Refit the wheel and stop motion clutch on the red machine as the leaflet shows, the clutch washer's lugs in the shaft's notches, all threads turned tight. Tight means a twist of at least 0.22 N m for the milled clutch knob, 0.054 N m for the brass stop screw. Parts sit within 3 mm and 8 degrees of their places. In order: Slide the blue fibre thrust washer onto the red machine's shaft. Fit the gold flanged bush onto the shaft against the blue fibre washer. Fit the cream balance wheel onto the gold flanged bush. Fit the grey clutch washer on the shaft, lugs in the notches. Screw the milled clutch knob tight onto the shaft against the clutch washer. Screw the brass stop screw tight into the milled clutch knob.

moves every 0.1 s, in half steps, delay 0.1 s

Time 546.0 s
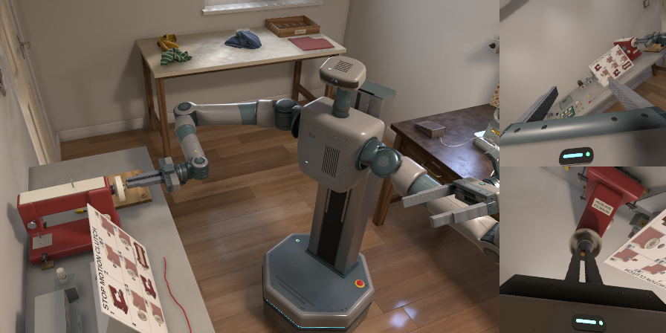C536 R398732538407499463536525410010e441722646 L600659426404522483493540591128e694721461

hold
hold
hold
R499498503458500482500e501512497
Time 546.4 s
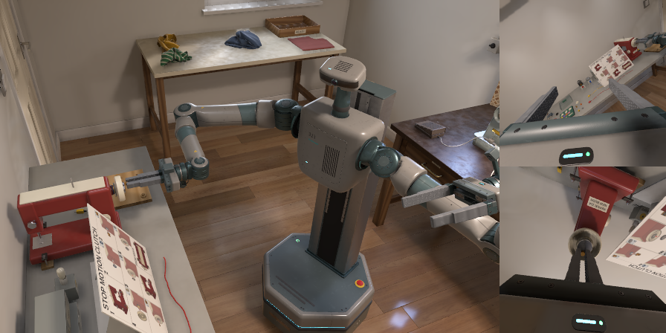C536 R398732538407499463536519409010e441724646 L600659426404522483493540591128e694721461

R498498501415500464500
R496498501381500450500
R496498501369500445500
R496498499365500445500e511562501
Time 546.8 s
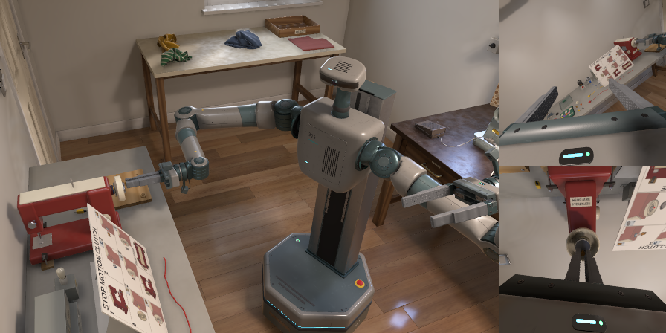C536 R398732538407500463535472411010e441728646 L600659426404522483493540591128e694720461

R496498499363500445500
R496498499362500443500
R496498499362498443500
R496498499362498443500e521570493
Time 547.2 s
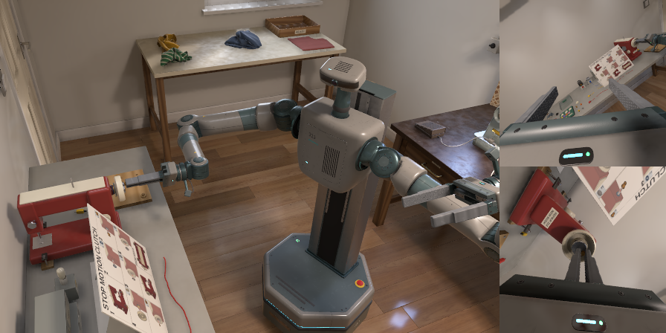C536 R398732538407500463517411457010e443738646 L600659426404522483493540591128e694720461

R496498499360500444500
R496498499360500444500
R496498499360500444500e530578482
R496498499362498443500
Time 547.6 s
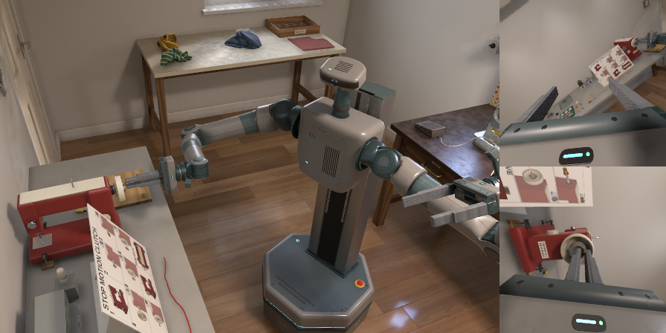C536 R398732538407499463488406531010e447750645 L600659426404522483493540591128e694720461

R496498499362498443500
R497498499362498443500
R497496499362498443500e552596460
R497496499362498441500
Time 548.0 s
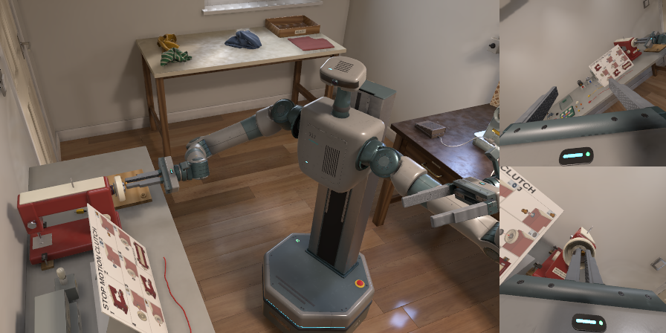C536 R398732538407499463467459585010e453763642 L600659426404522483493540591128e694720461

R497496499360498442500e566598445
R497496499360500444500
R497496499360500444500e584596423
R497496499362500443500
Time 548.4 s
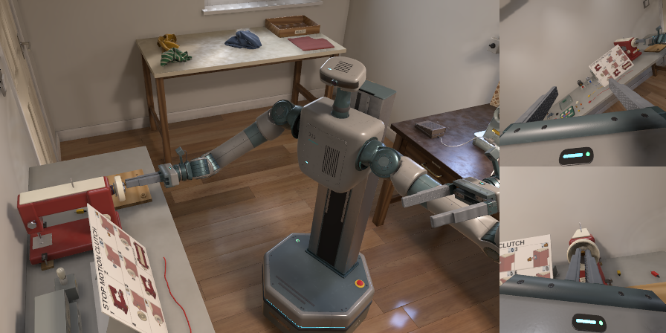C536 R398732538407500463466539586010e463779634 L600659426404522483493540591128e694720461

R497496499362498443500
R498496501360498444500e610576389
R498496501360498444500
R498496501360500444500e617548372
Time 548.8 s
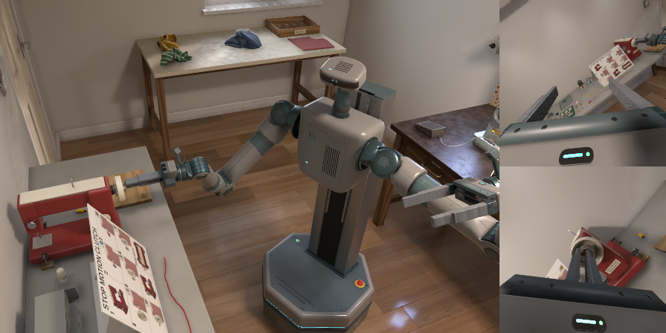C536 R398732538407500463487594532010e478794619 L600659426404522483493540591128e694720461

R498496501362500443500
R498496501362500443500e619516359
R498496501362500443500
R498496501360500444500e615482354
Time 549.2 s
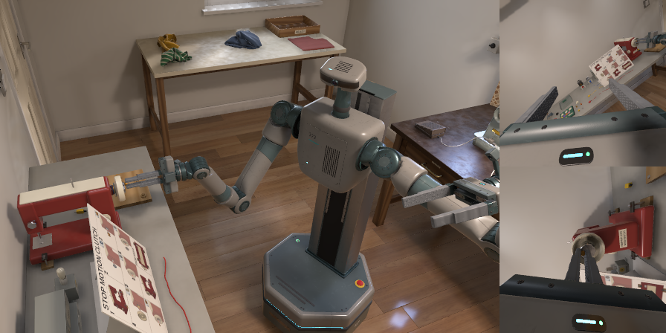C536 R398732538407500463516590459010e496800598 L601659426404522483493540591128e694720461

R498498501367500446500
R498498501403500460500
R498498501444500476500
R498498501476500491500
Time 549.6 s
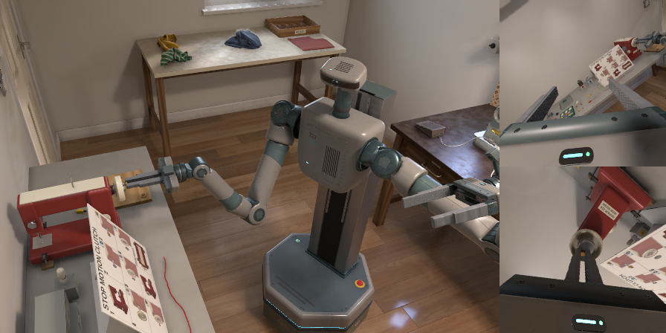C536 R398732538407500463534539414010e513797577 L601659426404522483493540591128e694720462

hold
hold
hold
R498498501500500500510
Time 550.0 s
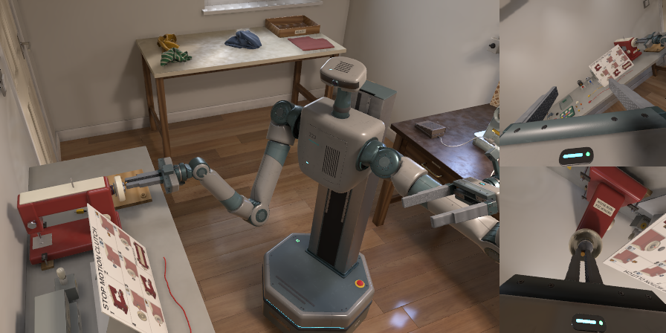C536 R398732538407499463535533412010e515796574 L600659426404522483493540591128e694720462

hold
hold
hold
R503494501508500504500
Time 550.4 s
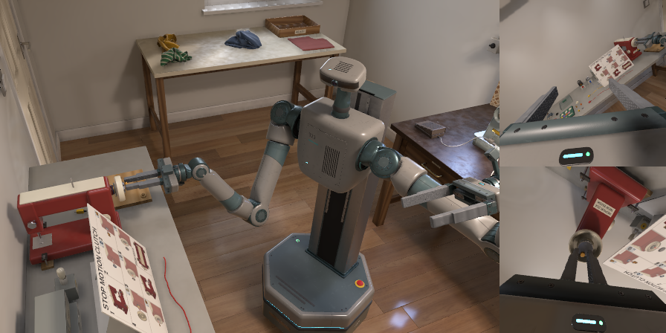C536 R397732538407499463535533412020e515796574 L600659426404522483493540591128e694720462

R501496502543500518500e466516544
R499498504582500535500
R499498504616500547500e405530623
R501500504630500553500
